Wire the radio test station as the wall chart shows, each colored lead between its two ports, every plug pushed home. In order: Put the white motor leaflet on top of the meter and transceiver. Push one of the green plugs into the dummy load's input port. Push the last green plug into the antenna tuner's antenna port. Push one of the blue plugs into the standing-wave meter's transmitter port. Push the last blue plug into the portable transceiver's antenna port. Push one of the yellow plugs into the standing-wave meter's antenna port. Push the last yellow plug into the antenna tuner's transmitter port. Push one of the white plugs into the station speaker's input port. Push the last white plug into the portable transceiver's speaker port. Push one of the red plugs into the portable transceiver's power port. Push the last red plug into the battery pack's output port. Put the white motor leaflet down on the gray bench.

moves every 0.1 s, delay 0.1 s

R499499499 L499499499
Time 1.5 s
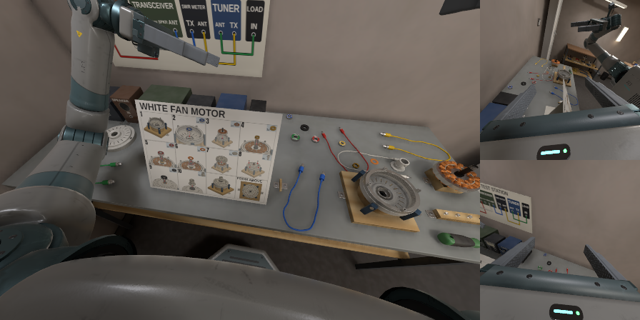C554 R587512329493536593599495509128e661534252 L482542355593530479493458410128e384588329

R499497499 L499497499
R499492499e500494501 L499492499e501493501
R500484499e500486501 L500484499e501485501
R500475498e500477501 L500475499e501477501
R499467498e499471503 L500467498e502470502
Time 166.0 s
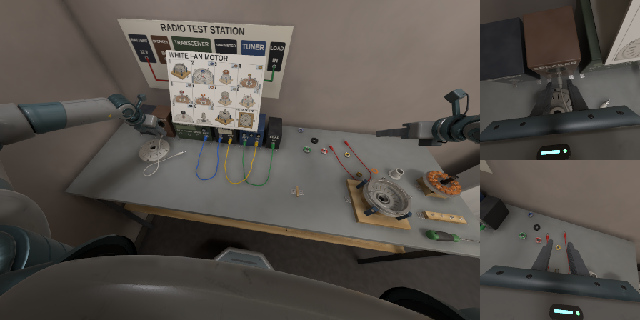C554 R637610361498575566600500502037e664545237 L394649402507591541598500483037e349557303

L513489468503521498500
L517496468504524498500
L518499468504526498500
L519500468504526498500
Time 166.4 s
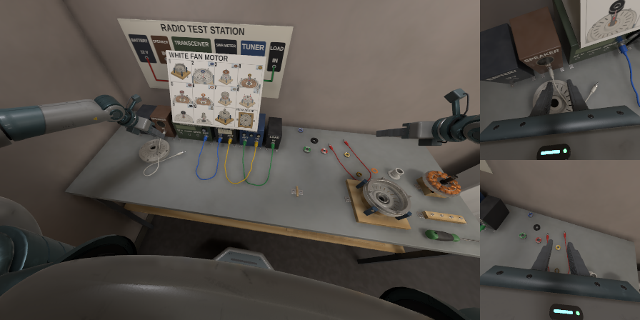C554 R637610361498575566600500502037e664545237 L398645392517589542592500462037e344556294

L518500467503526497500
L518500467503526497500
L518500467503526496500
L518500467503526497500
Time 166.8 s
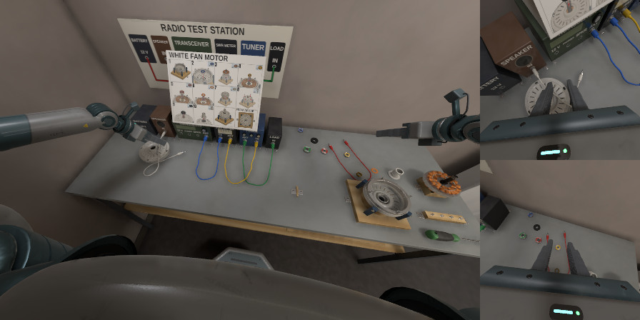C554 R637610362498575566600500502037e664545237 L403646382530587538579500438037e341556288

L517500469503525496500
L515500472502521497500
L511499478502516497500
L507499487501510498500
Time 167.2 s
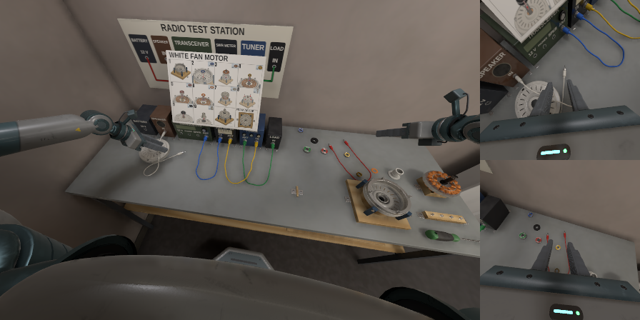C554 R637610362498575566600500502037e664545237 L408646373542585532561500421037e339556284

L504499493
hold
L501499498500501500500
hold
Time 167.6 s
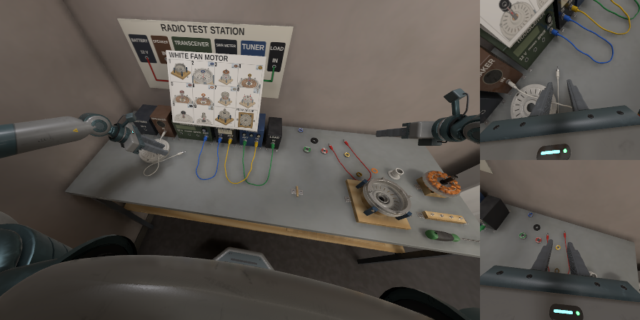C554 R637610362498575566600500502037e664545237 L410646371545584529555499417037e339556283

hold
L507501505500502500496
L516503512500504500500e510502524
L526506520500506500500e516504536
L531508525501508501500e520505542
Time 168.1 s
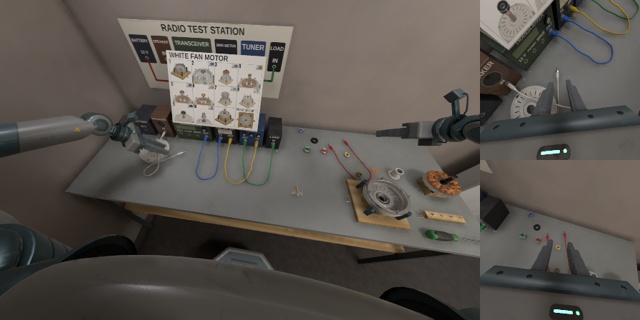C554 R637610362498575566600500502037e664545237 L412647373546584528553499415033e341557289

L527513521
L518518514501505501500
L509522506500502500500
L504524501
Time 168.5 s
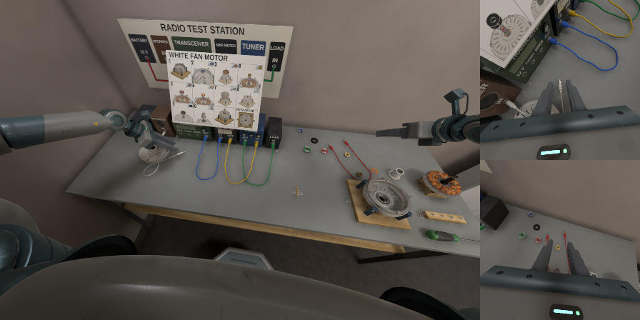C554 R637610361498575566600500502037e664545237 L420651379547585525548500412033e346559297

L501524500
L500525499
L500524499
L500523499
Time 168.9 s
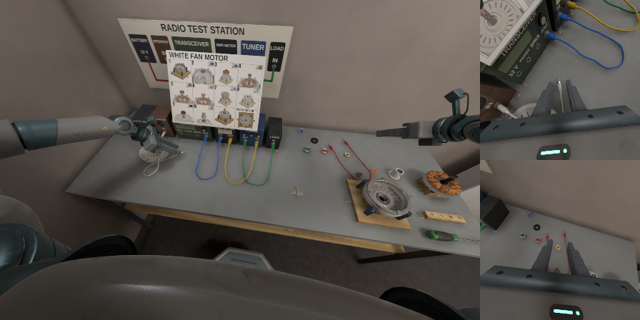C554 R637610361498575566600500502037e664545237 L420658380547584525547500412033e348562300

L500516499
hold
hold
hold
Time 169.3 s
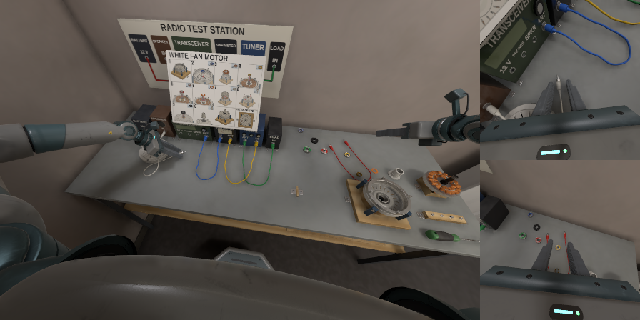C554 R637610361498575566600500502037e664545237 L420664380547584525547500412033e348564301

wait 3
L500500500
hold
hold
L500500500500500500467
hold
hold
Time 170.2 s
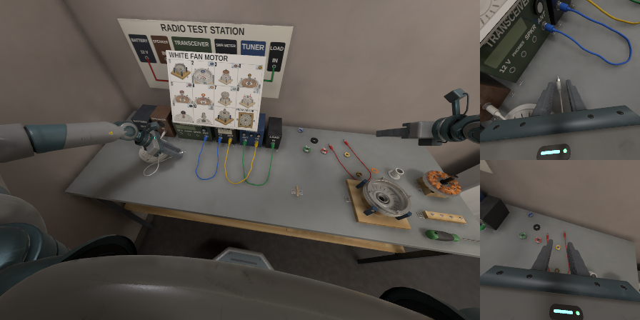C554 R637610362498575566600500502037e664545237 L420664380547585525547500412011e348564301

hold
L501500498
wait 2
L503490500500497500500
L505480501500494500500
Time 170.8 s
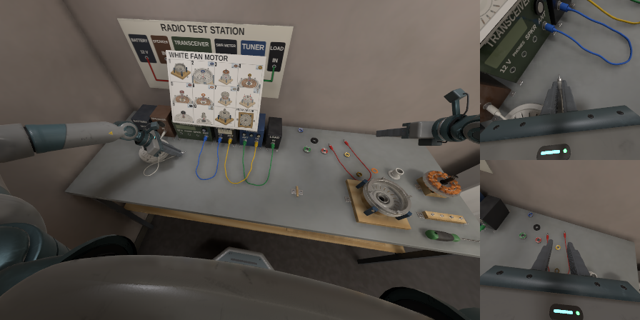C554 R637610361498575566600500502037e664545237 L421663380547585525548500412011e348564301

L509473503501488500500
L513474504501482499500e498488499
L516481504501478499500e500491502
L519488504501476499500e504497507
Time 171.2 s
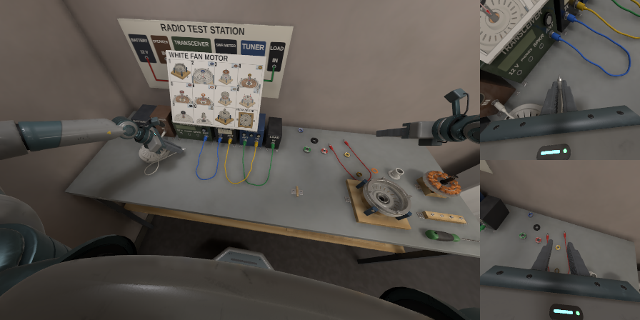C554 R637610361498575566600500502037e664545237 L424656381542584533561500421011e347560300

L520494504501475498500e506504509
L521496505502474498500e508510511
L520497505502473498500e510513513
L520496505502473499500
